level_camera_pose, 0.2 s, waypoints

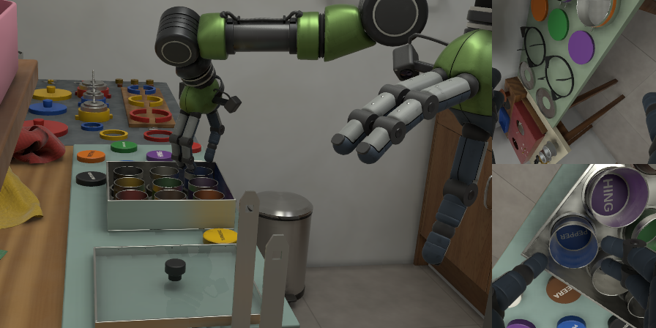R -62 372 1207, 0 100 0, -55 0 -84, 49, tips 0 -34 145, 12 33 146, -12 33 146. L 129 170 485, -54 72 -43, 57 69 44, 126, tips 0 75 145, 12 -74 147, -12 -74 147. Base. Camera 457, 2 30 95, 100 -7 0
R485593552500600500445500416049t500500500i500500500m500500500 L532543371446572457557569544126t500500500i500500500m500500500 B500500500

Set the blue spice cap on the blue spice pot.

R478592557499600499457499410050i500501500m500501500
